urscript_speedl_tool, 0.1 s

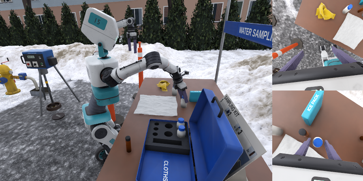R 346 599 1105, 34 94 8, 23 0 -97, 62. L -48 282 1528, 0 100 0, 39 0 -92, 128. Base. Camera 667, -2 42 91, 100 5 0

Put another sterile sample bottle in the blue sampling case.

speedl(in_tool([0.000, -0.003, 0.003, 0.04, 0.01, 0.01]), a=5) # right
rq_move(139) # right
speedl(in_tool([0.000, 0.000, 0.000, 0.00, 0.00, 0.00]), a=5) # left
rq_move(0) # left
set_base([0.000, 0.000, 0.00])
